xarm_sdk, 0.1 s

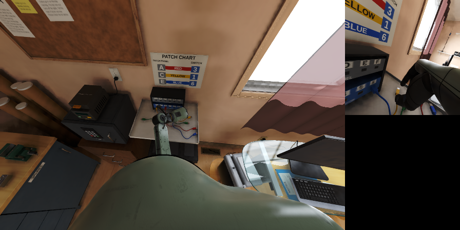R 602 -232 96, 38 -32 -87, -1 -94 34, 15, tips 19 32 148, 20 80 150, 8 52 89, -13 48 80. Head -15 54. Camera 101 -19 826, 57 -16 -81, -26 -96 0
arm.set_servo_cartesian([602.2, -232.1, 96.1, 158.3, -21.0, 7.5])
arm.set_gripper_position(111)
arm.move_thumb(19.1, 32.0, 148.4)
arm.move_index(20.2, 80.1, 150.1)
arm.move_middle(7.6, 52.1, 89.5)
arm.move_ring(-13.4, 48.4, 79.5)
head.move(-15.2, 53.8)

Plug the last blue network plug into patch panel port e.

arm.set_servo_cartesian([585.1, -234.6, 95.3, 155.5, -15.2, 14.9])
arm.move_thumb(19.0, 32.0, 148.4)
arm.move_index(19.9, 80.6, 150.1)
arm.move_middle(7.9, 52.1, 89.0)
arm.move_ring(-13.5, 48.5, 78.8)
